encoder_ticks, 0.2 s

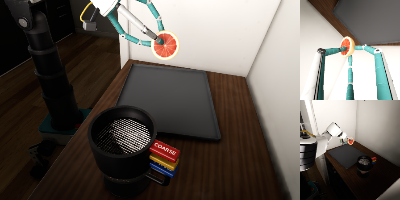R joints 43 92 -63 141 33 -37 -35, 538 -292 251, 72 27 -64, -36 93 -2, 29, tips 0 -18 199, 20 12 200, -18 12 200. Torso joints 424. Base. Camera 541 -793 440, -2 77 -63, 100 7 5
2535,3098,1327,3653,2420,1625,1648,29,0,-18,199,20,12,200,-18,12,200,424,0,0,2048

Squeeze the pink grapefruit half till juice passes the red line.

2545,3151,1324,3640,2492,1665,1804,14,0,-5,195,3,2,194,-1,1,193,424,0,0,2048
